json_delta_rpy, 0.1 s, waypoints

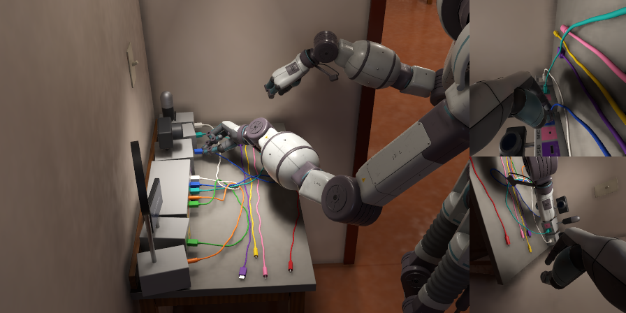R 573 -446 150, 38 -46 -80, 77 64 0, 8, tips 21 38 153, 24 78 155, 8 54 93. L 781 -220 43, 82 20 -54, -32 93 -15, 0, tips 25 -48 152, 25 -68 154, 9 -56 80. Base. Camera 327 1274 1084, 19 -80 -57, -98 -21 -4

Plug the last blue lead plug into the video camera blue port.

{"right": {"position": {"x": 0.8, "y": 0.9, "z": -0.6}, "rotation": {"roll": 0.2, "pitch": 0.2, "yaw": 0.6}, "grip": 0.06, "thumb": {"thumb_x": 0.2, "thumb_y": 0.0, "thumb_z": 0.0}, "index": {"index_x": 0.0, "index_y": -0.1, "index_z": -0.3}, "middle": {"middle_x": 0.0, "middle_y": 0.0, "middle_z": 0.1}}, "left": {"position": {"x": 3.2, "y": 4.4, "z": 0.6}, "rotation": {"roll": 0.2, "pitch": -0.2, "yaw": -0.1}, "thumb": {"thumb_x": -3.6, "thumb_y": -1.8, "thumb_z": -0.4}, "index": {"index_x": 0.1, "index_y": 2.8, "index_z": -0.6}, "middle": {"middle_x": 0.0, "middle_y": 0.5, "middle_z": 1.5}}, "base": {"forward": 0.1, "left": 0.0, "turn_left": 0.0}}
